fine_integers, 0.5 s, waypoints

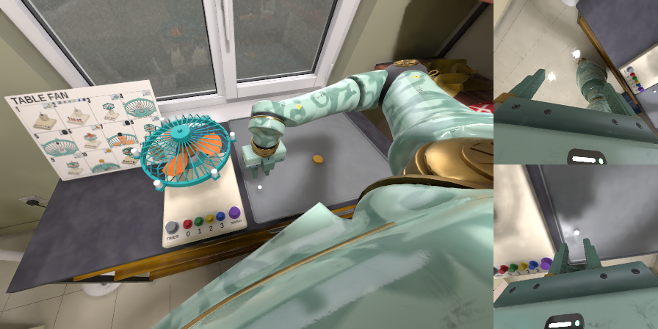R 346 -233 111, 0 0 -100, -30 -96 0, 29. L 305 417 386, 0 -1 -100, 28 -96 0, 110. Base. Head -34 55. Camera 137 -40 556, 48 -32 -82, -55 -83 0
34551,-23293,11125,-31022,4683,72,2928,30519,41720,38595,31041,4496,-70,11000,0,0,0,-5877,9557

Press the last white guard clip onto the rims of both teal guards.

34257,-23292,6440,-30940,5408,-22,2928,30517,41728,38586,31045,4495,-69,11000,-8,-1,0,-5868,9557
